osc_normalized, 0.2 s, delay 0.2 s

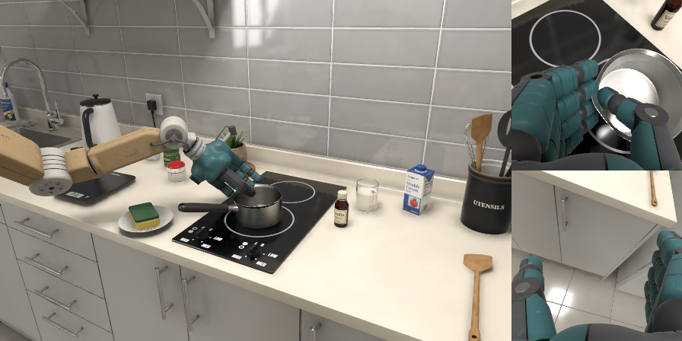R 641 -267 970, 54 63 -56, 83 -51 22, 156, tips 0 -96 181, 43 93 184, 14 93 184, -14 93 184, -43 93 184. L 682 455 980, 71 -4 -71, 5 -99 10, 0, tips 0 13 178, 43 -9 183, 14 -9 183, -14 -9 183, -43 -9 183. Camera 451 -596 1488, 22 90 -39, 97 -25 -3

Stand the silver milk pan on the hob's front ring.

[0.000, 0.000, 0.000, 0.000, 0.000, 0.000, -1.00, 0.000, 0.000, 0.000, 0.000, 0.000, 0.000, 0.000, 0.000, 0.000, 0.000, 0.000, 0.000, 0.000, 0.000, 0.000, 0.001, 0.000, -0.012, 0.000, 0.000, 0.000, 1.00, 0.000, 0.068, 0.033, 0.000, -0.033, 0.012, 0.000, -0.034, 0.017, 0.000, -0.042, 0.018, 0.000, -0.033, 0.011]
